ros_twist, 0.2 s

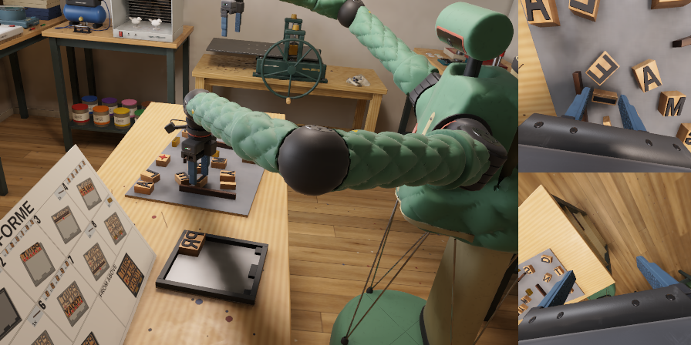R 857 -501 299, 0 0 -100, -22 -98 0, 110. L 763 233 40, 0 0 -100, -26 -97 0, 52. Base. Camera 456 1272 652, 11 -87 -48, -98 -17 8

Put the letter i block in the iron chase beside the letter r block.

right_twist: {linear: {x: 0.000, y: 0.000, z: 0.000}, angular: {x: 0.00, y: 0.00, z: 0.00}}
right_gripper: {position: 0.110}
left_twist: {linear: {x: -0.003, y: -0.002, z: -0.009}, angular: {x: 0.00, y: 0.00, z: 0.00}}
left_gripper: {position: 0.052}
cmd_vel: {linear: {x: 0.000, y: 0.000}, angular: {z: 0.00}}
